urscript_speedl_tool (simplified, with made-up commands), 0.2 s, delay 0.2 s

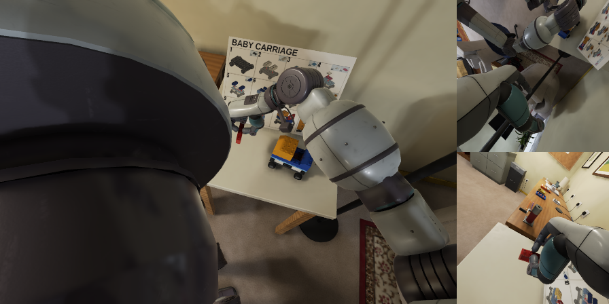R 39 561 383, -5 100 2, -94 -5 33, 2, tips 24 41 133, 27 72 135, 9 55 79. L 365 36 379, 84 43 32, 9 -69 71, 53, tips 22 -8 153, 21 -108 154, 9 -54 93. Base. Head 67 62. Camera 1444, 0 88 48, 100 0 0

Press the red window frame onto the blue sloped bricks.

right: speedl(in_tool([-0.014, -0.213, -0.098, 0.02, -0.01, 0.16]), a=5)
right: rq_move(255)
right: set_thumb([0.000, 0.000, 0.000])
right: set_index([0.000, 0.000, 0.000])
right: set_middle([0.000, 0.000, 0.000])
left: speedl(in_tool([0.000, 0.000, 0.000, 0.00, 0.00, 0.00]), a=5)
left: rq_move(141)
left: set_thumb([0.000, 0.000, 0.000])
left: set_index([0.000, 0.000, 0.000])
left: set_middle([0.000, 0.000, 0.000])
set_base([0.000, 0.000, 0.00])
set_head([0.00, 0.00])
